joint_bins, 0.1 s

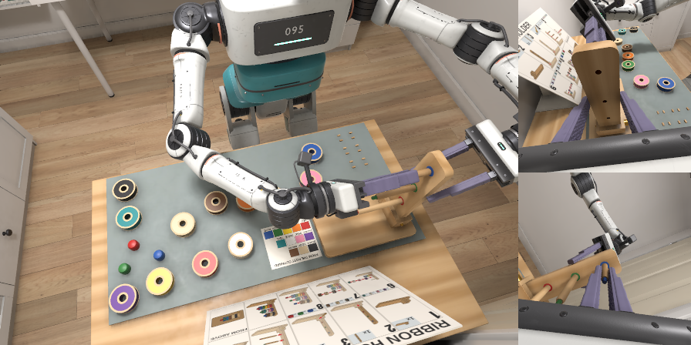R joints 68 17 -54 65 -42 54 -132, 579 103 263, 0 100 2, 50 -2 86, 13. L joints 87 43 -72 59 -47 85 -72, 579 176 196, 0 -82 -57, -100 0 0, 60. Torso joints 289. Base. Camera 779 -252 799, -47 12 -88, 25 97 -1

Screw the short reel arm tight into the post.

131 130 122 128 135 125 146 20 128 128 128 128 128 128 128 99 128 128 128 128
